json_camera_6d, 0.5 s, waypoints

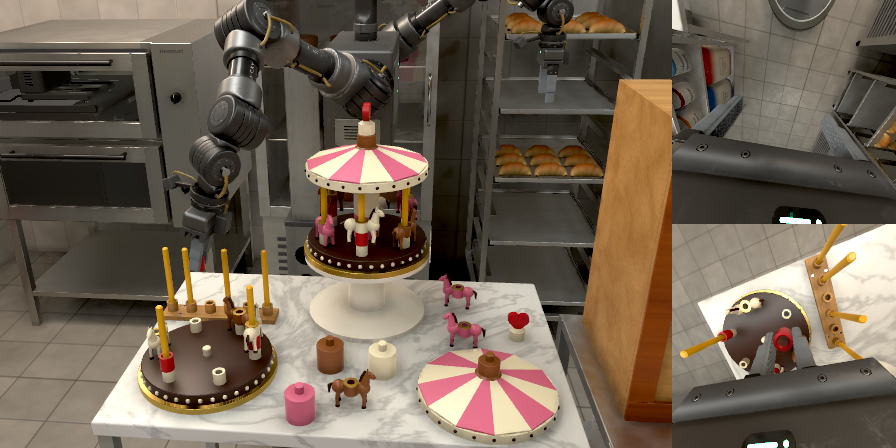R -260 70 1249, -23 87 44, 22 -40 89, 23. L 551 -343 1730, 2 92 40, 13 -40 91, 110. Base. Camera 755, -2 -92 -40
{"right": {"position": [-0.260, 0.070, 1.249], "rotation": [-0.948, -0.301, 0.102, 0.222, -0.396, 0.891], "gripper": 0.023}, "left": {"position": [0.551, -0.343, 1.730], "rotation": [-0.991, -0.036, 0.128, 0.132, -0.400, 0.907], "gripper": 0.110}, "base": [0.000, 0.000, 0.000]}

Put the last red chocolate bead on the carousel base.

{"right": {"position": [-0.280, 0.155, 1.295], "rotation": [-0.938, -0.319, 0.136, 0.263, -0.397, 0.879], "gripper": 0.021}, "left": {"position": [0.552, -0.343, 1.729], "rotation": [-0.991, -0.036, 0.128, 0.132, -0.401, 0.907], "gripper": 0.110}, "base": [0.000, 0.000, 0.000]}
